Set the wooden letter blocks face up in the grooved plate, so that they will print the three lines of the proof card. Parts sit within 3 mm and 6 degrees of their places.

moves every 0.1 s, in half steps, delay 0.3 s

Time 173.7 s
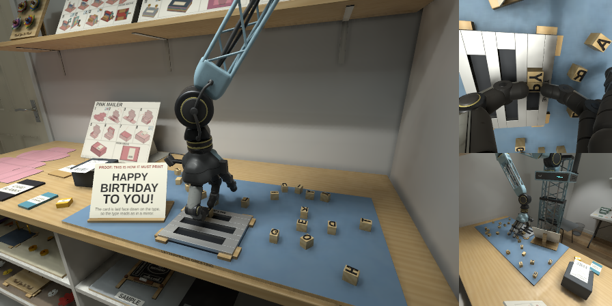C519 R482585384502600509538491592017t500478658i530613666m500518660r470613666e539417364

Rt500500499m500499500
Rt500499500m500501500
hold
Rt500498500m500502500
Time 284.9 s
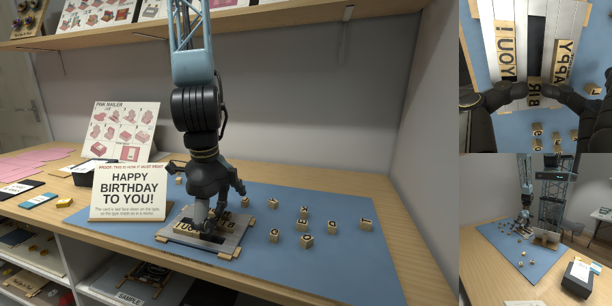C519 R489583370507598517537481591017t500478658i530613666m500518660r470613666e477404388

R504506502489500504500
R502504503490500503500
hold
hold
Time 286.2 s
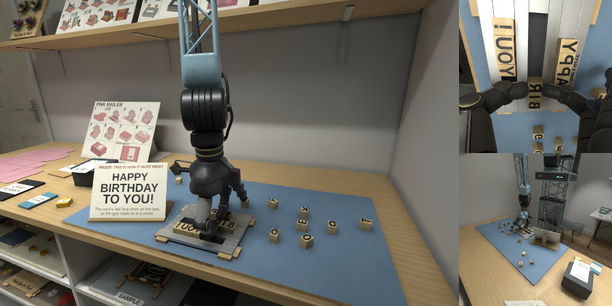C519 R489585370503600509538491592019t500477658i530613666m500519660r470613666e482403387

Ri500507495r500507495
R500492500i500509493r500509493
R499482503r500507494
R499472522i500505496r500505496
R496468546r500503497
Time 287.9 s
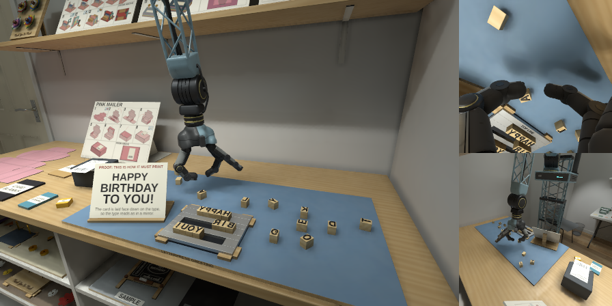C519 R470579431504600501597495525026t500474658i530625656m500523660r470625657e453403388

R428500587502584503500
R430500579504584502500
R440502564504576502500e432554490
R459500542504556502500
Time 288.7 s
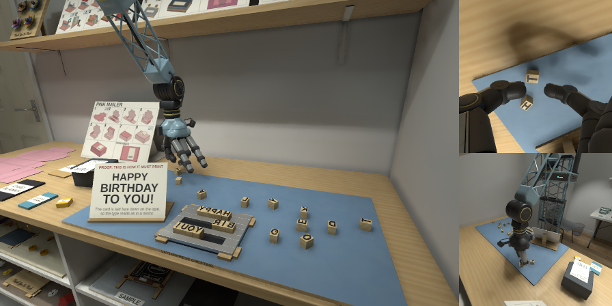C519 R446579460500600499568499427026t500474658i530625656m500523660r470625657e424424387

hold
hold
hold
hold
hold
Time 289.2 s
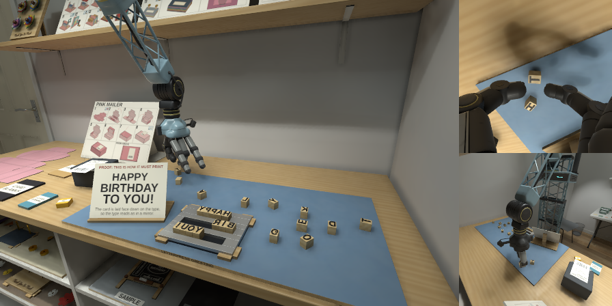C519 R446579461500600500567500426026t500474658i530625656m500523660r470625657e424423387

R502518499
R501534497
R501538497
R499526498t500502500m500498500
R500512500t500505500m500495500
Rt500505500m500495500
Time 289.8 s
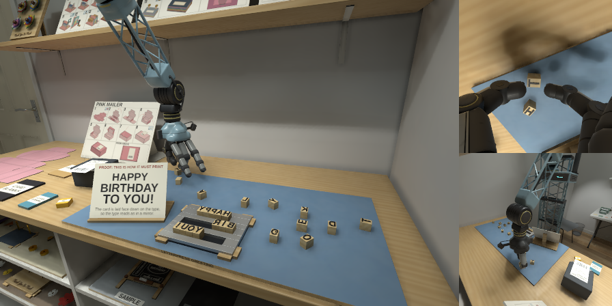C519 R446585460500600500567500426026t500474658i530625656m500523660r470625657e424428388

R500500500t500504500m500495500
Rt500503500m500496500
Rt500499500m500499500
Rt500500499i500497503m500497498r500499501
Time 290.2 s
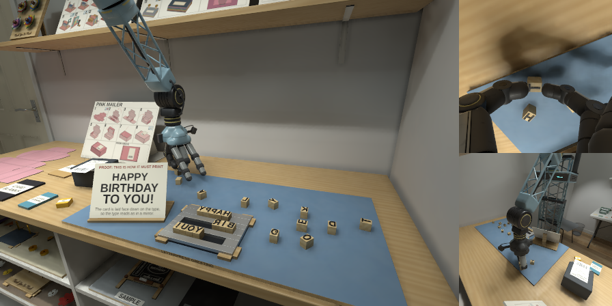C519 R446586460500600500567500426017t500478658i530625656m500518660r470625657e425429388

Ri500494506r500497503
Rt500502499i500493506m500496498r500495504
Ri500496503m500497499r500495504
Ri500499501
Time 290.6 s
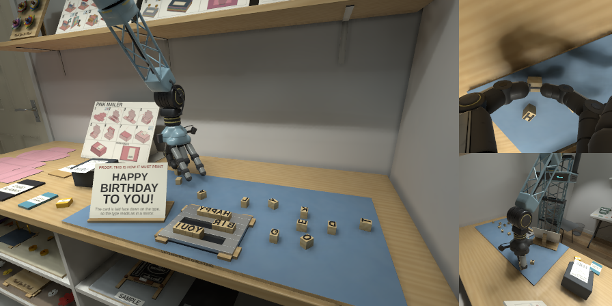C519 R446586460500600500567500426017t500477658i530623658m500517660r470624658e425429388

Rr500495504
hold
R500496500
R500480500
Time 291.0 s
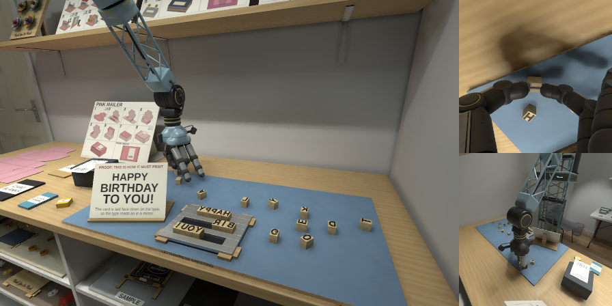C519 R446586460500600500567500426016t500478658i530617664m500517660r470618662e425429388

R502458496
R510440478
R520436454
R533454421
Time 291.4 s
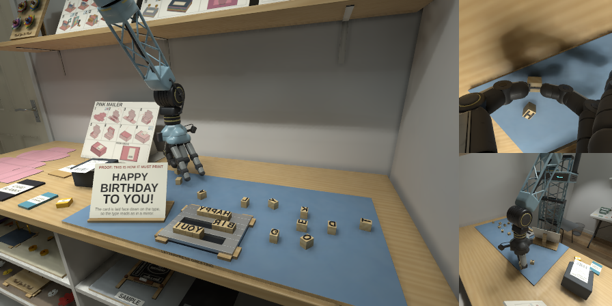C519 R446582460500600500567501426016t500478658i530618663m500517660r470615665e424425387

R545480393497504499500
R554498377497512499500
R554500372496524498500
R555498371495540499500
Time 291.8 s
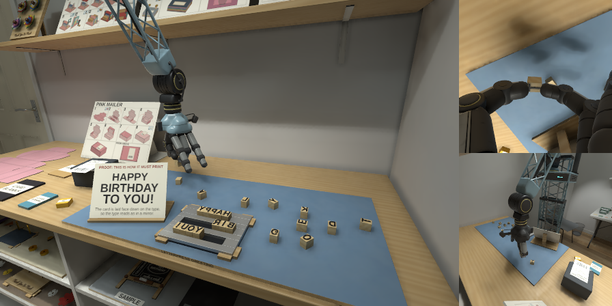C519 R452573446500600501567501425016t500478658i530618663m500517660r470615665e427408385

R553498371492554498500
R553500372492562498500
R555502371491566496500
R555500371490568499500
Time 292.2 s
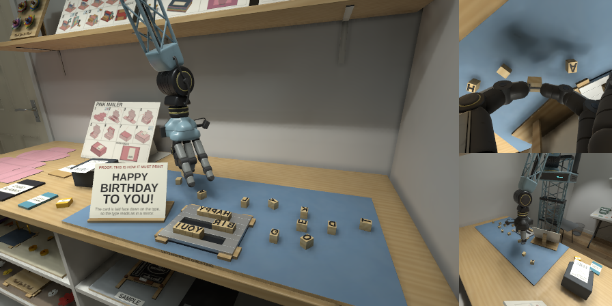C519 R463572420501600498545498411016t500478658i530618663m500517660r470615665e436397384

R556500373490566499500
R552502382491560501500e590484504
R547504392492554502500e598492502
R537514412494546501500e583506503
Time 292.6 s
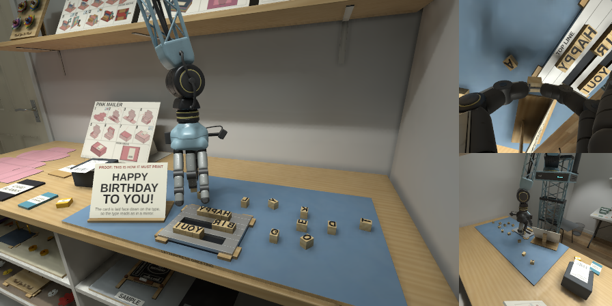C519 R474573394500600493500493400016t500478658i530618663m500517660r470615665e449392384

R529532430494536501500e565528509
R517540453497522502500e531542514
R509536479498510501500e499540514
R503522494e485526511
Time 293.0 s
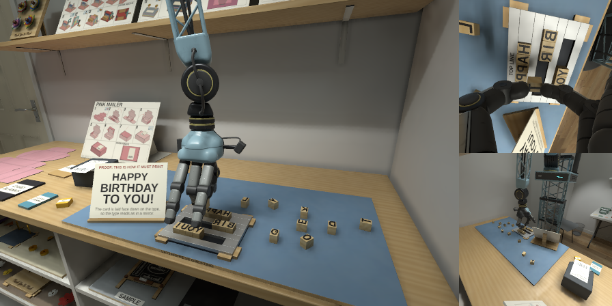C519 R482576375496599489467489406016t500478658i530618663m500517660r470615665e468392385

R499510498
hold
hold
hold
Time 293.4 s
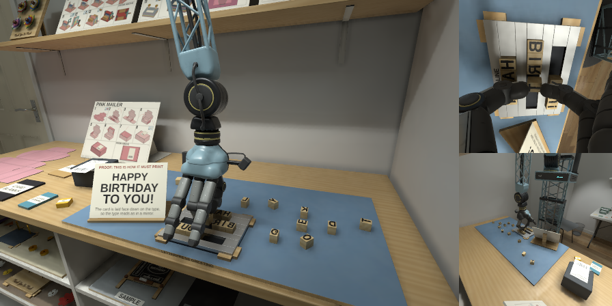C519 R483581372495599489463488408016t500478658i530618663m500517660r470615665e468398387

hold
hold
R498500501
hold
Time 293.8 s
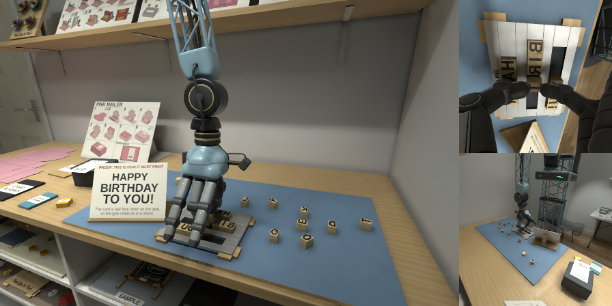C519 R483581372495599489463488408016t500478658i530618663m500517660r470615665e468398387

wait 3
R503504498499500498500
R506508499
R506508499
R505506497
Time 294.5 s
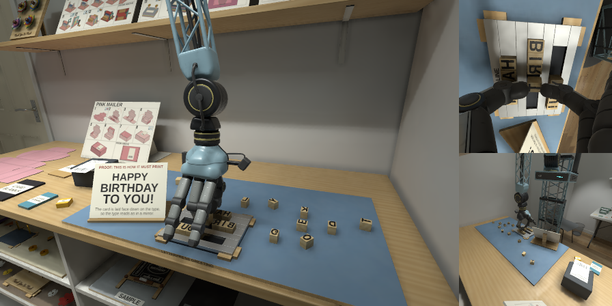C519 R483581372495599489463488408016t500478658i530618663m500517660r470615665e468399387

R503504498
R503504501
R500504500502500499500
R499504498505500497500e480506502
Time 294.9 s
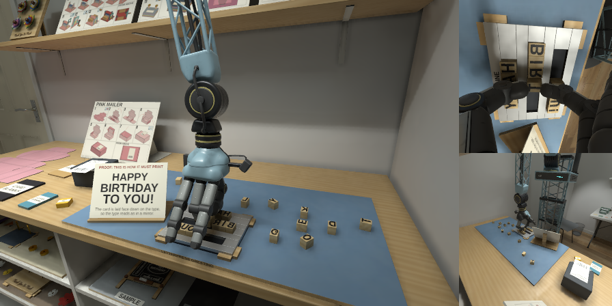C519 R484583372496599488463488408016t500478658i530618663m500517660r470615665e468400387

R498504497509500495500e465508504
R499504494511500496500e434518506
R500502496513500495500
hold
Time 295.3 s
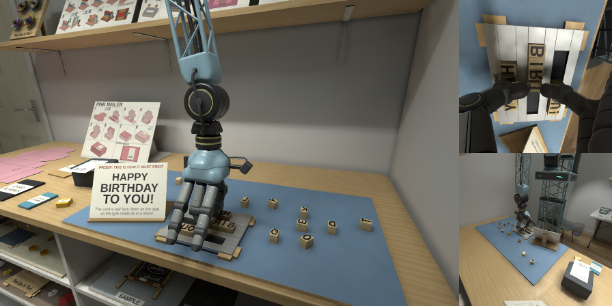C519 R484583372497600491463490408016t500478658i530618663m500517660r470615665e465401388

hold
R503500501502500499500
hold
hold
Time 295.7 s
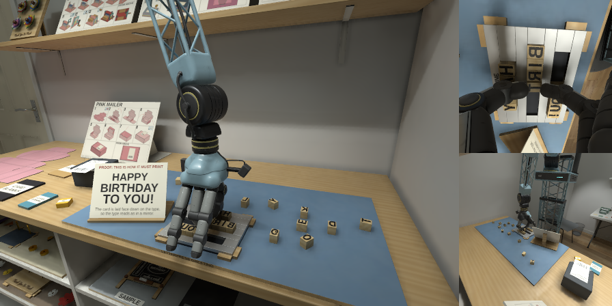C519 R484584371500600497462498407016t500478658i530618663m500517660r470615665e453405389

Rm500498499r500499500
R502502499t500501500m500499500
Rt500499500m500501500r500501500
hold
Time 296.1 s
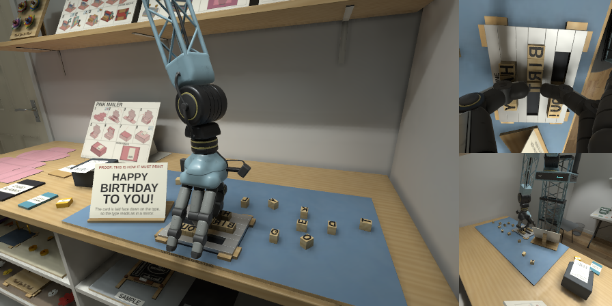C519 R484584372500600498462498407016t500478658i530618663m500517660r470614665e451405389

Rt500498500m500501500
Rt500496500i500503498m500505500r500503497
Ri500504496m500506500r500506495
Ri500504496r500507494
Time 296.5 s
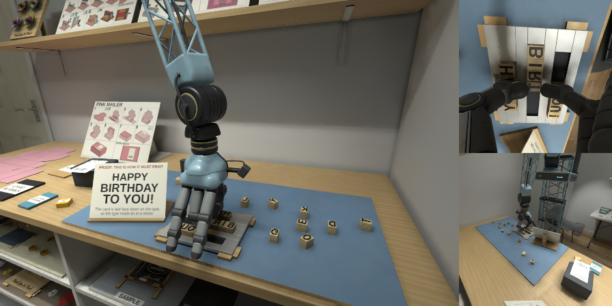C519 R484584371500600498462498407018t500477658i530618663m500518660r470616665e451405389

R500496500
R501490502i500505496
R499480510500494500500
R495474528500482500500r500502499e508466491
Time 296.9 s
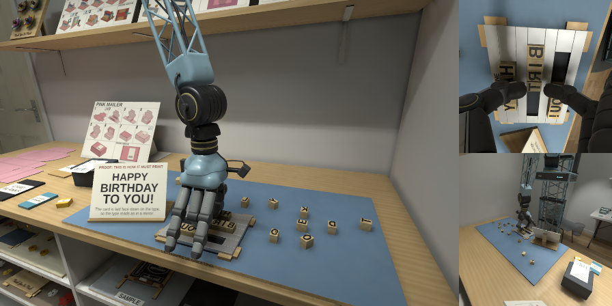C519 R484584371500600498462498407026t500474658i530618663m500523661r470621660e451405389

R488476548500468500500t500501500i500504496e513462490
R481486571498456501500t500501500r500501499e521470493
R477496585499448503500e534478494
R476500587501446502500i500505496r500502498e512490497
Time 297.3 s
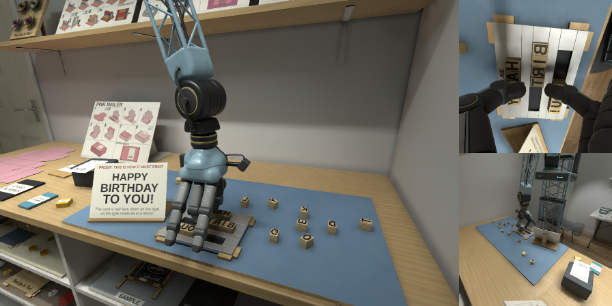C519 R484580375501600498470498405027t500473658i530622659m500524661r470624658e452399387

R475498581503448501500i500503497r500504497e471502498
R469498575502450499500i500504496e437510499
R462500582502444499500i500501499r500502498e418520498
R455500598502432499500e415524496
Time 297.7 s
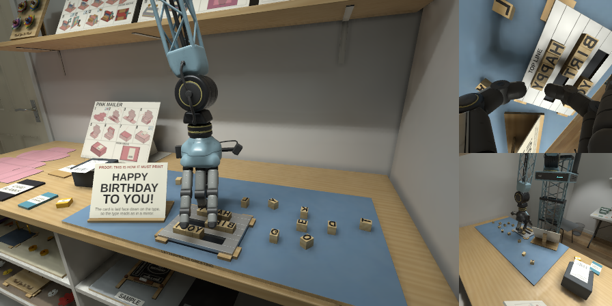C519 R479579392500600498506498400027t500474658i530623659m500524661r470622660e453397386

R445500605501424502500e418528494
R436500606501420502500
R430500603501420502500
R425500598501420502500
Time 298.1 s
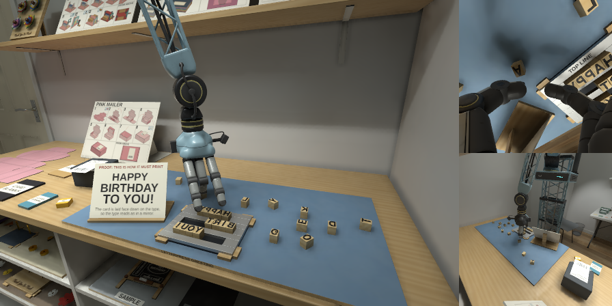C519 R471579409501600499548499412027t500474658i530625657m500524661r470625657e436402386

R419500595503420501500
R414500591503422501500
R408500585501424502500
R410500577501428502500
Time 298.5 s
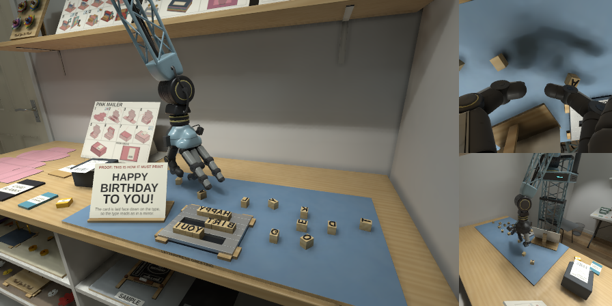C519 R456579430500600499588499453027t500474658i530625657m500524661r470625657e425409384

R424500560501440502500
R447500540501460502500
R471500521501478502500
hold
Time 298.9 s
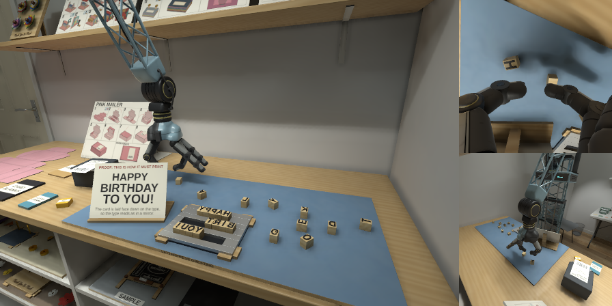C519 R438579447500600499600500504027t500474658i530625657m500524661r470625657e418415384

R498498501
hold
hold
R499520498
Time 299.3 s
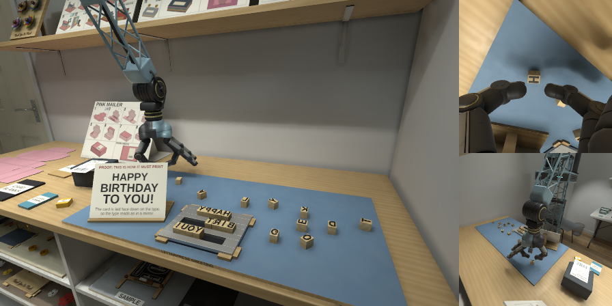C519 R433579451500600499598500519027t500474658i530625657m500524661r470625657e417417384

R499536498
R501538497
R500524500t500502500m500498500
R502512499t500505500m500494500
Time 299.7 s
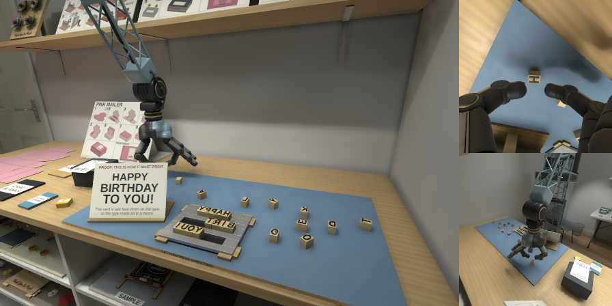C519 R432581451500600500598500518027t500474658i530625657m500524661r470625657e418420384

hold
Rt500504500m500494500
Rt500503500
R500498500t500499500m500499499
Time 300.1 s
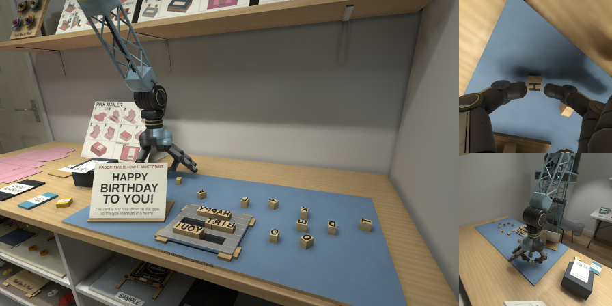C519 R432586450500600500598500518021t500477658i530625657m500521661r470625657e418423385

Rt500500499i500496503m500497498r500496503
R500500500i500494505r500494505
Rt500502499i500493506m500497499r500493506
Ri500494505r500494505
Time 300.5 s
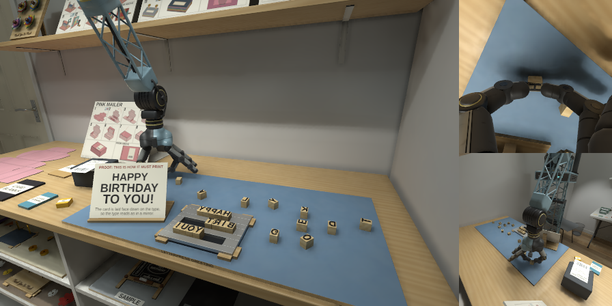C519 R432586451500600500598500518016t500478659i530624657m500518661r470625657e418422385

Ri500495504r500494504
R500496500r500496503
R502480499i500497502
R506460499500498500500
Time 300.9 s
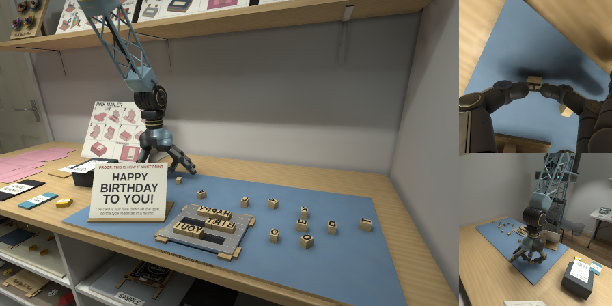C519 R432586451500600500598500518016t500478658i530617664m500517660r470617663e418423385

R527440494502492499500
R552434486501486497500
R587454471501478497500
R610480458500472496500
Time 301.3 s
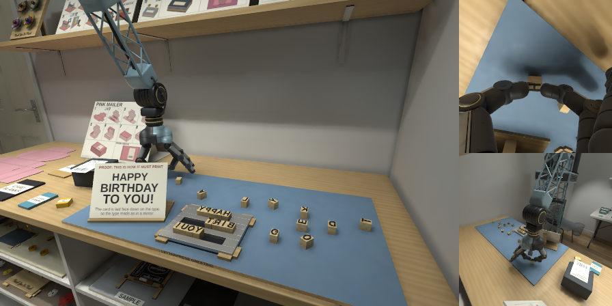C519 R433580450500600500598500519016t500478658i530613666m500517660r470614666e419416384

R619498446500466496500
R611500436500464496500
R599498427501464497500
R588500420501466497500
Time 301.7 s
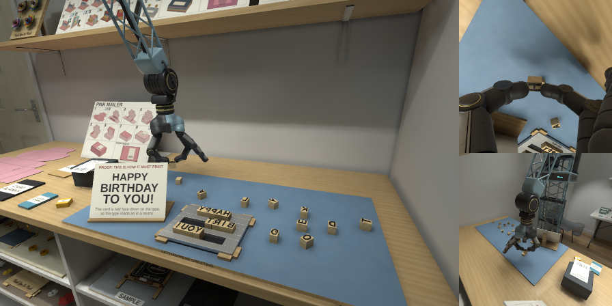C519 R451573444502600501593497536016t500478658i530613666m500517660r470614666e433404386

R576500412501466497500
R563500404501466497500
R549498396502464496500
R537500389502464496500
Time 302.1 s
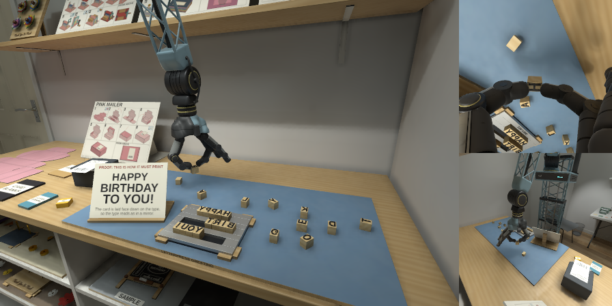C519 R471573429504600503581495558016t500478658i530613666m500517660r470614666e454396386

R524500380501464497500
R512500376502466499500
R499502369502466499500
R491508372502468499500
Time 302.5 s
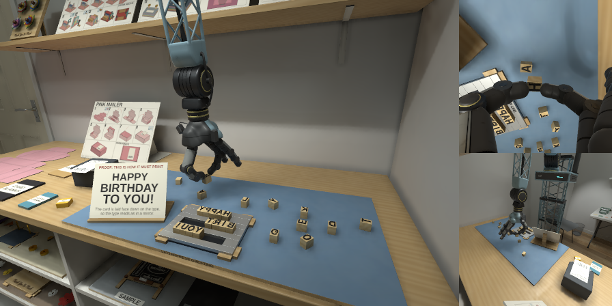C519 R481573407506600507563491577016t500478658i530613666m500517660r470614666e472390383

R485522393502474499500
R486536423502482499500
R492540458
R498532485
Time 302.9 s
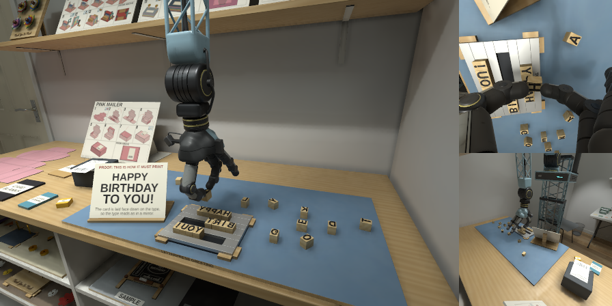C519 R481574382505599510543489590016t500478658i530613666m500517660r470614666e482391382

R500518500498500501500
R500506500
R500500500500500500500
hold
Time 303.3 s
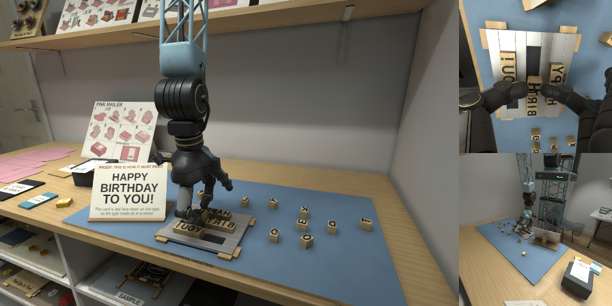C519 R479581374505599511538488592016t500478658i530613666m500517660r470614666e483398385

hold
hold
R503502498
R506506494
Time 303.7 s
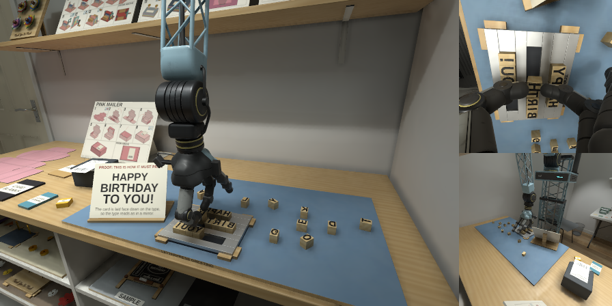C519 R479581374505599511538488592016t500478658i530613666m500517660r470614666e483398385

R506506494
R505506497
R502504499
R501506497
R502506499495500503500
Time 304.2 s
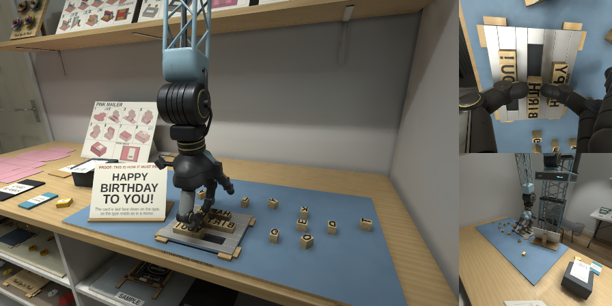C519 R480582374505599511538488592016t500478658i530613666m500517660r470614666e485400385

R503506501488500507500
R503506505483500507500
R503504505483500507500
R502502503
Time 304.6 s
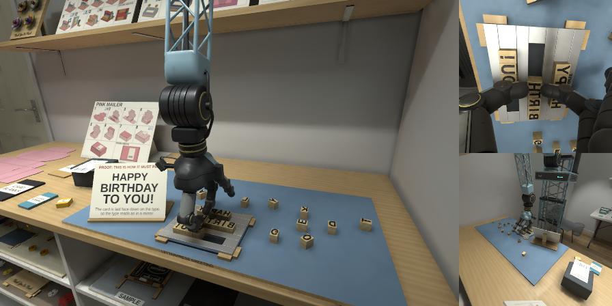C519 R480583373503600507538492592016t500478658i530613666m500517660r470614666e487400385

hold
hold
hold
Rm500498500r500499500
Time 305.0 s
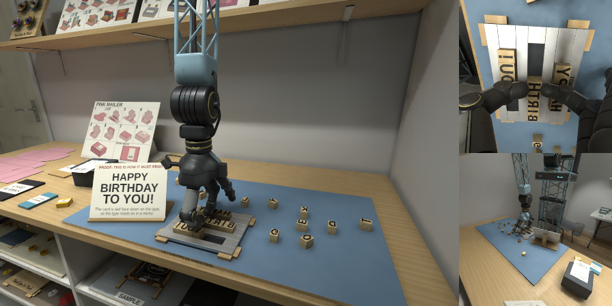C519 R481584374499600500538500592016t500478658i530613666m500517660r470614666e488400385

R500502500t500501500m500499500
Rt500499500m500501500r500501500
hold
Rt500498500m500502500
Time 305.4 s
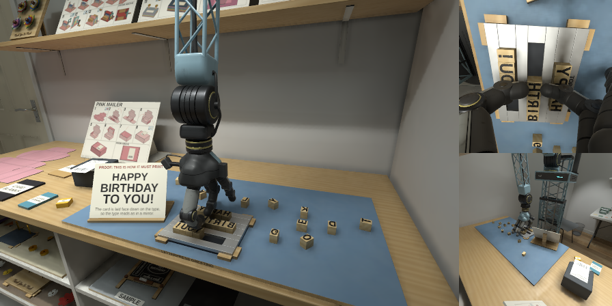C519 R481584374499600500538500592016t500478658i530613666m500517661r470612666e488400385

Rt500498500m500502500
Rt500496500m500504500r500501499
Rt500494500m500506500r500502498
R500492500t500494500r500503498
R500484504t500495500m500505500
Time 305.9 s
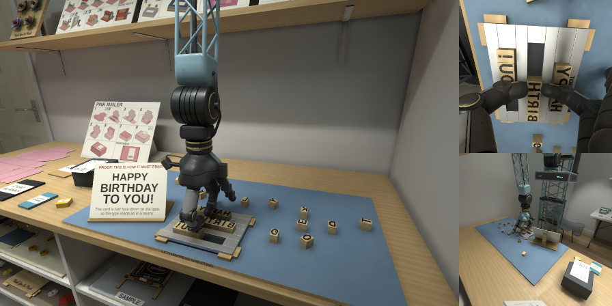C519 R481584374499600500538500592019t500476658i530613666m500519660r470615666e488400385

R501476522500498500500t500499500i500503498
R502474547502494499500t500502500i500507495m500500499r500508493
R499480583503490498500t500503500i500509493m500499500r500509493
R494492610505488497500i500508494r500509492
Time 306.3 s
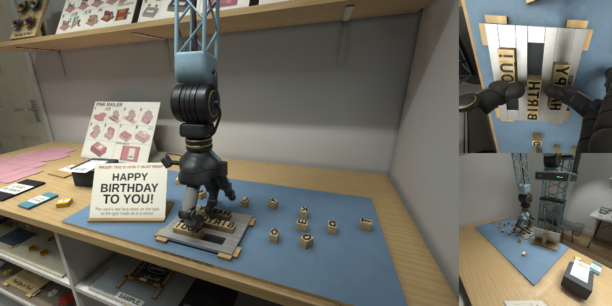C519 R481582374499600500538500593031t500471658i530613666m500525660r470615666e487397384

R484498625505488497500r500505496
R473500629508488498500t500501500i500503497r500503497
R461500624508486498500
R450500618508486498500i500503497
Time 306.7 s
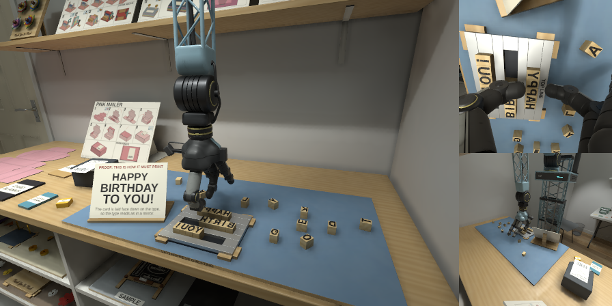C519 R480579396501600503530497595028t500473658i530623658m500524660r470623658e479395384

R437500612508486498500i500505496r500501499
R426500607510486497500
R418500598510486497500i500503497
R417502585508488498500
